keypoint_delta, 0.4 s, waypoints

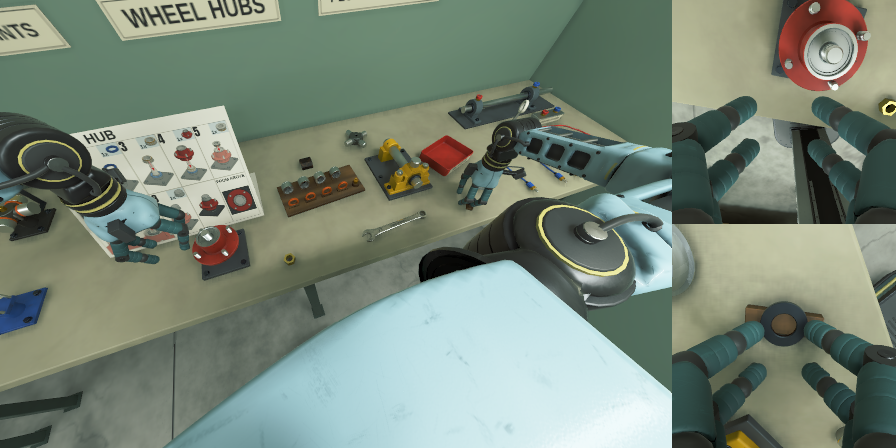R 406 544 438, 0 100 0, -18 0 -98, 27, tips 18 -22 131, 19 22 131, -19 22 131, -19 -22 131. L -326 385 194, 0 100 0, 87 0 50, 38, tips 19 27 131, 19 -27 131, -19 -27 131, -19 27 131. Base. Head -35 58. Camera 572, 0 85 53, 100 0 0

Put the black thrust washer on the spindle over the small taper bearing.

R500502499497500484503500518t500507499i500491499m500491499r500509499 L500500500500500500500500500t500500500i500500500m500500500r500500500 B500500500 E500500
